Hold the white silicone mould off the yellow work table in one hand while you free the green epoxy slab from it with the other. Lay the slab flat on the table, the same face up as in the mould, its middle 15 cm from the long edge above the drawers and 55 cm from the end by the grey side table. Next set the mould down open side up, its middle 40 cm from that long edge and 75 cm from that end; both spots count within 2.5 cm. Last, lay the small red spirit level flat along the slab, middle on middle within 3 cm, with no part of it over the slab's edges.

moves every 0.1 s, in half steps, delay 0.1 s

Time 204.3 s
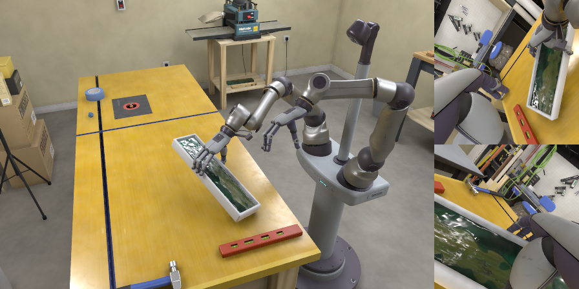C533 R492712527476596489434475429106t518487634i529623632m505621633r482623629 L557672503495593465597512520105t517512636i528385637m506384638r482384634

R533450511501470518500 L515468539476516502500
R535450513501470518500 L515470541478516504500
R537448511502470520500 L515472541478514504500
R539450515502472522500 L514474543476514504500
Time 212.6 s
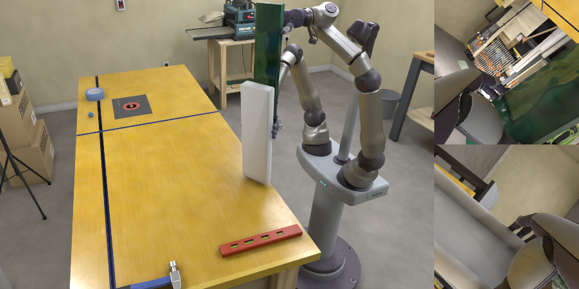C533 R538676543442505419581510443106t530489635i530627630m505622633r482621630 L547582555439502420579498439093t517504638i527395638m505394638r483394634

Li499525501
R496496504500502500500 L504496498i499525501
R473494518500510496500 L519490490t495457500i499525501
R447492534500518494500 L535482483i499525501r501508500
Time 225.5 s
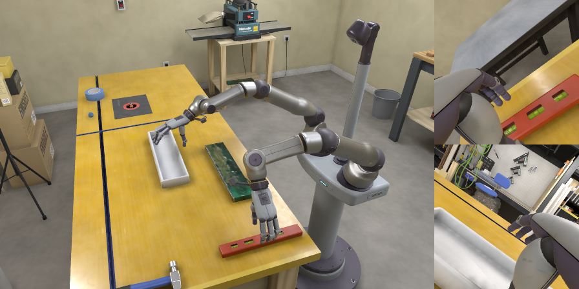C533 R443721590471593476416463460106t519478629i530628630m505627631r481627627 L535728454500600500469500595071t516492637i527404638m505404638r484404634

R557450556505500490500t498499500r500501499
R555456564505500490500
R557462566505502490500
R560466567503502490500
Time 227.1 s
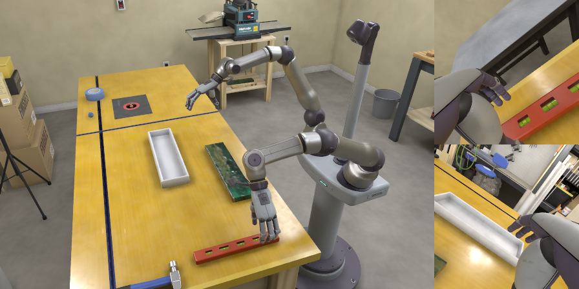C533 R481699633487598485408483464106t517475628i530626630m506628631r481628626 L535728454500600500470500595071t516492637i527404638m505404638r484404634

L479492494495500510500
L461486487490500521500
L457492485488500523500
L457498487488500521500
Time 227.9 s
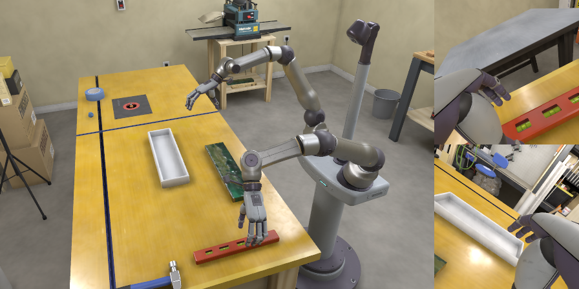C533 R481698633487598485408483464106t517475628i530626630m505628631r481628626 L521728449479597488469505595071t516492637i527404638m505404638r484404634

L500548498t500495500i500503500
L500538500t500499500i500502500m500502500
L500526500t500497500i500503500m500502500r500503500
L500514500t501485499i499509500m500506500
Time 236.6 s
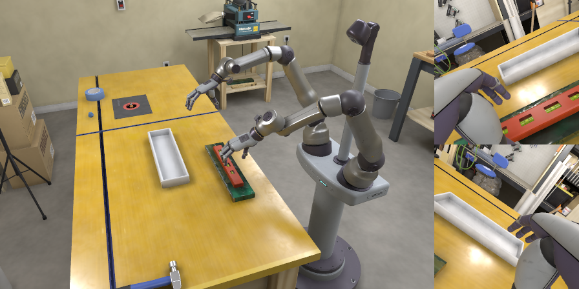C533 R481698633487598485408483464106t517475628i530626630m505628631r481628626 L518717550482597519595512530079t516496637i527401638m505401638r484401634

L552448446492486505500
L551454442492486505500
L549462440494486502500
L544470444496488502500
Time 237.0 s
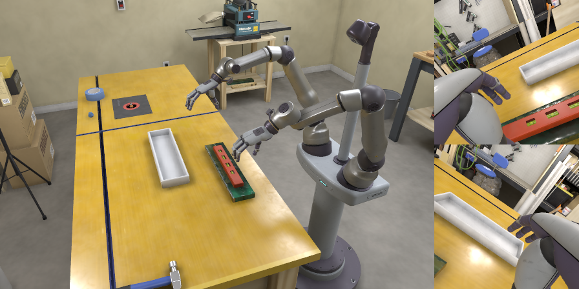C533 R481698633487598485408483464106t517475628i530626630m506628631r481628626 L529705538476596511590518539079t516497637i527401638m505401638r484400634

L538476449498488502500
L531482457498490500500
L518490476498494500500
hold
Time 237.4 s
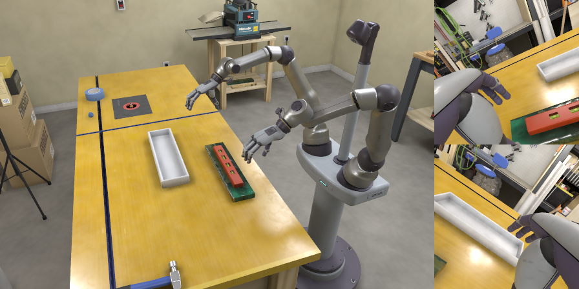C533 R481698633487598485408483464106t517475628i530626630m505628631r481628626 L537699527474596507586520546079t516497637i527401638m506401638r484400634

hold
hold
hold
hold
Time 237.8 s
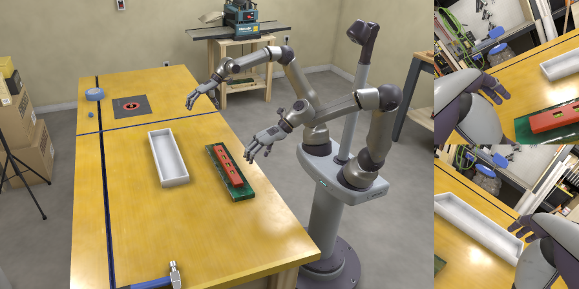C533 R481698633487598485408483464106t517475628i530626630m506628631r481628626 L538699526473596506586521547079t516497637i527401638m506401638r484400634

hold
hold
hold
hold
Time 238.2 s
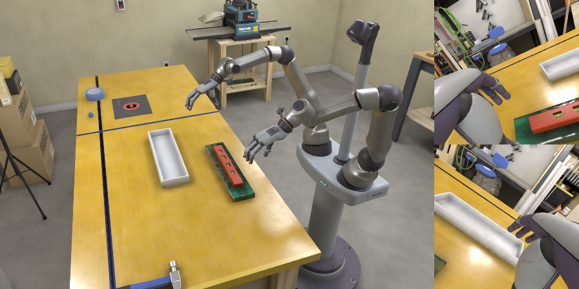C533 R481698633487598485408483464106t517475628i530626630m506628631r481628626 L538699526473596506586521547079t516497637i527401638m506401638r484400634

hold
hold
hold
hold
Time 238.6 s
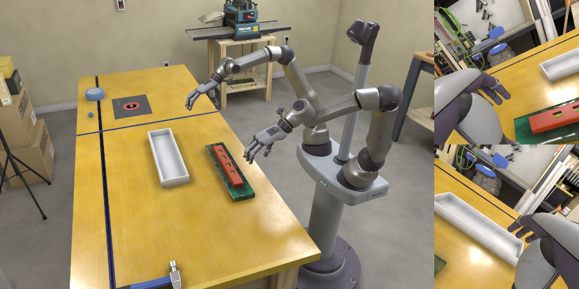C533 R481698633487598485408483464106t517475628i530626630m505628631r481628626 L538699526473596506586521547079t516497637i527401638m505401638r484400634

done
